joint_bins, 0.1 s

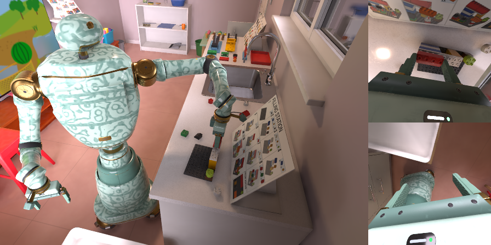R joints 10 21 -15 117 142 149 143, 362 -241 335, 0 0 -100, 0 -100 0, 110. L joints 59 94 -56 109 124 -104 104, 358 508 532, 1 0 -100, 83 -56 0, 63. Torso joints 348. Base. Camera 965 169 1196, -74 21 -64, 27 96 1

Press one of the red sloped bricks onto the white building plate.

128 128 128 128 128 128 128 255 128 128 128 128 128 128 128 122 128 128 128 128
